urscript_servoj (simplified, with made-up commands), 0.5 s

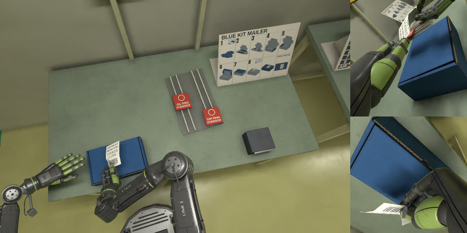R joints 86 10 -109 114 38 -88 -67, 464 6 975, 98 1 -21, -21 0 -98, 0, tips 15 44 124, 21 53 125, 4 49 124, -13 47 122, -27 49 109. L joints 28 43 -24 85 102 -66 -67, 496 204 918, 13 -38 -92, -28 87 -40, 30, tips 56 -104 74, 27 -143 97, 5 -154 101, -17 -145 97, -40 -123 85. Torso joints 476. Base. Camera 275 -224 1945, 32 -9 -94, -28 -96 0
right: servoj([1.5009, 0.1763, -1.9075, 1.9970, 0.6690, -1.5307, -1.1734])
right: rq_move(255)
right: set_thumb([0.015, 0.044, 0.124])
right: set_index([0.021, 0.053, 0.125])
right: set_middle([0.004, 0.049, 0.124])
right: set_ring([-0.013, 0.047, 0.122])
right: set_little([-0.027, 0.049, 0.109])
left: servoj([0.4814, 0.7479, -0.4153, 1.4914, 1.7716, -1.1584, -1.1646])
left: rq_move(175)
left: set_thumb([0.056, -0.104, 0.074])
left: set_index([0.027, -0.143, 0.097])
left: set_middle([0.005, -0.154, 0.101])
left: set_ring([-0.017, -0.145, 0.097])
left: set_little([-0.040, -0.123, 0.085])
set_torso([0.476])
set_base([0.000, 0.000, 0.0000])

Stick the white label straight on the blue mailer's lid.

right: servoj([1.5020, 0.1787, -1.9068, 1.9915, 0.6704, -1.5238, -1.1795])
right: set_thumb([0.015, 0.055, 0.120])
right: set_index([0.020, 0.042, 0.120])
right: set_middle([0.004, 0.046, 0.123])
left: servoj([0.4848, 0.7456, -0.4153, 1.4837, 1.7704, -1.1590, -1.1668])
left: set_index([0.026, -0.143, 0.097])
left: set_middle([0.005, -0.155, 0.101])
left: set_ring([-0.017, -0.145, 0.096])
left: set_little([-0.041, -0.124, 0.084])
